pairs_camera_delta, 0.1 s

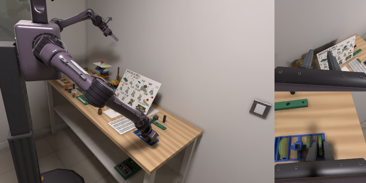R 100 295 1071, 36 59 72, 69 35 -63, 17. L -174 -444 1453, 70 58 41, 18 41 -89, 37. Base. Camera 721, 10 -91 -40

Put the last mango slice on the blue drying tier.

R: position x=+1 y=-5 z=-2 rotation rx=+0.1 ry=+0.0 rz=-0.1 | L: position x=+0 y=+0 z=+0 rotation rx=-0.1 ry=+0.0 rz=-0.1 | base forward=+0 left=+0 turn_left=+0.0
